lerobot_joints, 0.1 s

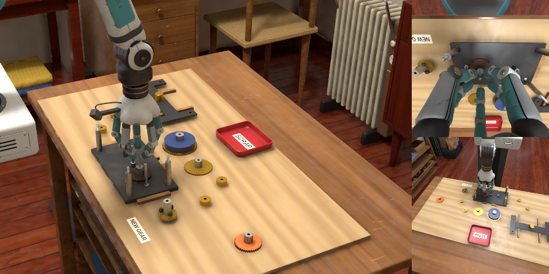R joints -6 28 133 -1 19 -29, 426 38 861, 0 0 -100, 81 58 0, 30, tips 0 -23 147, 22 -7 147, 14 19 146, -13 19 147, -22 -8 147. Torso joints 724. Base. Camera -70 -1248 1748, 39 75 -53, 89 -46 1
{"j1.pos": -5.9, "j2.pos": 28.2, "j3.pos": 133.2, "j4.pos": -0.7, "j5.pos": 18.7, "j6.pos": -29.1, "grip.pos": 19, "thumb_x.pos": 0.0, "thumb_y.pos": -22.8, "thumb_z.pos": 146.6, "index_x.pos": 21.8, "index_y.pos": -7.2, "index_z.pos": 146.7, "middle_x.pos": 13.8, "middle_y.pos": 19.0, "middle_z.pos": 146.3, "ring_x.pos": -13.2, "ring_y.pos": 19.0, "ring_z.pos": 146.9, "little_x.pos": -22.2, "little_y.pos": -7.6, "little_z.pos": 146.5, "t1.pos": 724.2, "forward.pos": 0.0, "left.pos": 0.0, "turn_left.pos": 0.0}

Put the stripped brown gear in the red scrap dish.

{"j1.pos": -5.8, "j2.pos": 32.6, "j3.pos": 132.2, "j4.pos": -0.8, "j5.pos": 15.3, "j6.pos": -29.0, "grip.pos": 19, "thumb_x.pos": 0.0, "thumb_y.pos": -23.6, "thumb_z.pos": 146.6, "index_x.pos": 22.2, "index_y.pos": -7.2, "index_z.pos": 146.8, "middle_x.pos": 13.7, "middle_y.pos": 18.9, "middle_z.pos": 146.4, "ring_x.pos": -13.2, "ring_y.pos": 19.1, "ring_z.pos": 146.9, "little_x.pos": -22.5, "little_y.pos": -7.7, "little_z.pos": 146.7, "t1.pos": 724.2, "forward.pos": -0.1, "left.pos": -0.1, "turn_left.pos": 0.0}
